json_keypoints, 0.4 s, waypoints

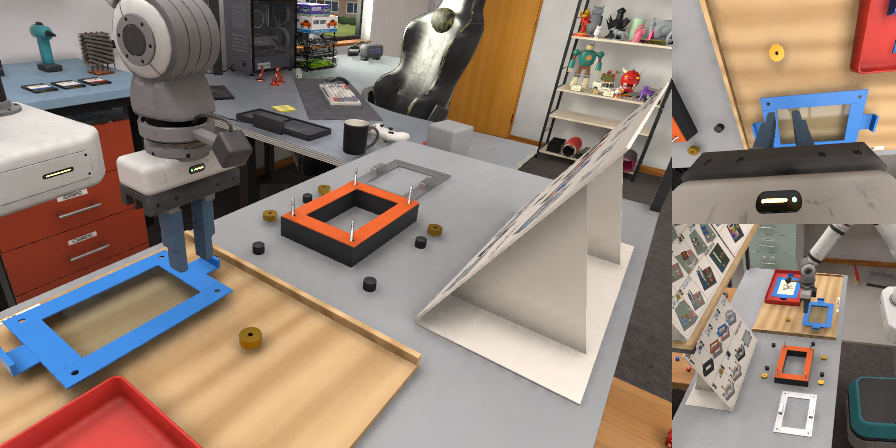R 534 52 92, 0 0 -100, -9 -100 0, 24. Base. Camera 881 -238 369, -44 77 -47, 85 52 6
{"arm": {"points": [533.6, 52.5, 212.1, 536.2, 73.7, 92.0, 532.1, 30.2, 92.2]}, "base": [0.0, 0.0, 0.000]}

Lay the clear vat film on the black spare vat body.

{"arm": {"points": [489.5, 116.6, 204.1, 492.1, 138.2, 84.1, 488.1, 94.6, 84.1]}, "base": [-0.6, 0.0, 0.000]}
